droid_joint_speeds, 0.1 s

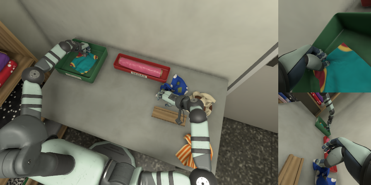R joints 146 67 40 99 37 -48 -104, 474 -268 149, 8 24 -97, 33 91 26, 39, tips 12 14 105, 18 66 105, 3 66 106, -11 65 102. L joints 110 29 43 51 37 -18 -52, 696 327 26, -2 0 -100, -100 0 2, 0, tips 12 -35 102, 18 -48 105, 4 -48 105, -11 -44 103. Torso joints 591. Base. Camera 141 -262 957, 39 15 -91, 34 -94 -1

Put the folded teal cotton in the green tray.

[0.00, 0.00, 0.00, 0.00, 0.00, 0.00, 0.00, 0.51, 0.000, 0.000, 0.000, 0.000, 0.000, 0.000, 0.000, 0.000, 0.000, 0.000, 0.000, 0.000, -0.01, -0.02, -0.01, -0.06, 0.00, -0.04, -0.01, 1.00, -0.004, 0.051, 0.016, 0.002, -0.034, 0.011, -0.005, -0.026, 0.010, 0.000, -0.032, 0.000, 0.000, 0.000, 0.000, 0.00]
